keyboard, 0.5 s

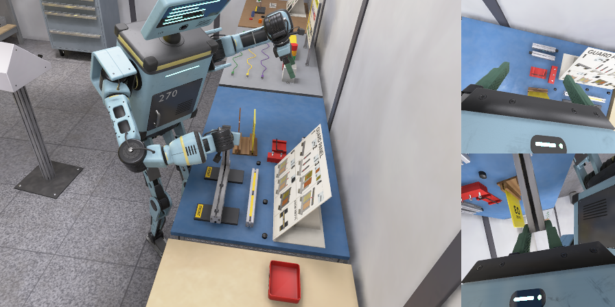R 39 833 1157, 10 50 86, -99 -1 11, 30. L 303 630 1384, 48 88 -2, -13 5 -99, 110. Base. Camera 1043, 4 63 78, 100 -6 0

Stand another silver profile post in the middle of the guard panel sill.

R> a1 w1 z19
